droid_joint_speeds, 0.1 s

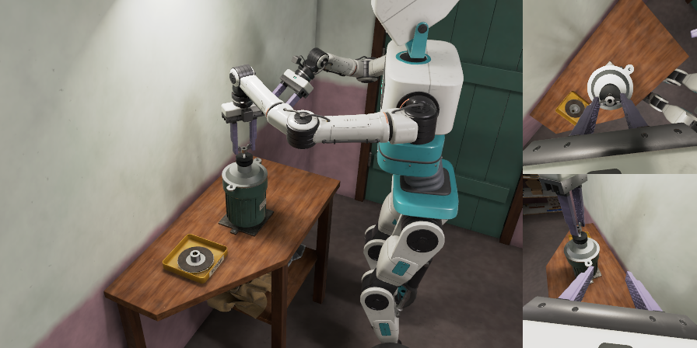R joints 36 46 -34 123 -124 67 10, 522 -117 320, 57 52 -64, 67 -74 0, 76. L joints 87 16 -77 65 -98 99 -8, 569 103 304, 1 0 -100, -82 -57 -1, 49. Torso joints 385. Base. Camera 204 1543 1252, 17 -80 -58, -98 -20 -1

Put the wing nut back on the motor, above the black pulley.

[0.00, 0.00, 0.00, 0.00, 0.00, 0.00, 0.00, 0.41, -0.04, -0.04, -0.01, -0.12, 0.03, -0.01, -0.08, 0.65, 0.000, 0.000, 0.000, 0.00]
